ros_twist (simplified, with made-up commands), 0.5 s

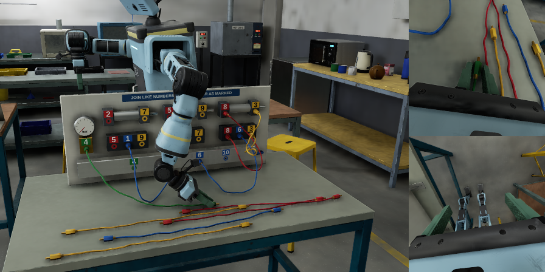R 346 -120 326, 0 0 -100, 0 -100 0, 110. L -46 628 15, -76 17 -63, 22 98 0, 21. Base. Camera 394 1833 671, -31 -90 -30, -95 32 1

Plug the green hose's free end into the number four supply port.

right_twist: {linear: {x: 0.000, y: 0.000, z: 0.000}, angular: {x: 0.00, y: 0.00, z: 0.00}}
right_gripper: {position: 0.110}
left_twist: {linear: {x: -0.001, y: 0.001, z: -0.001}, angular: {x: 0.00, y: 0.00, z: 0.00}}
left_gripper: {position: 0.000}
cmd_vel: {linear: {x: 0.000, y: 0.000}, angular: {z: 0.000}}
